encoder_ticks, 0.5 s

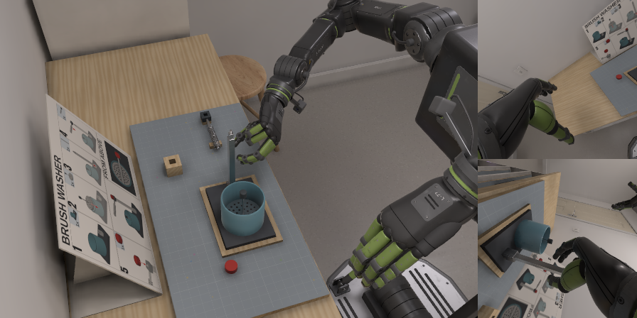R joints -4 70 -10 126 -108 21 103, 468 -254 172, 88 -1 -47, 3 100 4, 36, tips 15 22 124, 23 73 125, 6 73 125, -10 40 62, -22 40 57. L joints 114 54 -75 119 85 -98 64, 423 197 400, 0 0 -100, -100 0 0, 96, tips 15 12 123, 21 -106 124, 4 -106 125, -13 -107 122, -28 -104 102. Torso joints 455. Camera 768 461 1010, -26 -61 -75, -93 38 0
2000,2845,1933,3478,816,2287,3215,36,15,22,124,23,73,125,6,73,125,-10,40,62,-22,40,57,3343,2664,1196,3407,3021,938,2775,96,15,12,123,21,-106,124,4,-106,125,-13,-107,122,-28,-104,102,455

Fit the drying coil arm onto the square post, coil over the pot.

1613,2890,2304,3519,1055,2246,3013,40,15,19,124,24,75,125,6,75,126,-10,40,65,-21,39,58,3343,2663,1196,3405,3020,937,2775,96,15,12,123,21,-106,124,4,-106,125,-13,-107,122,-28,-104,102,455
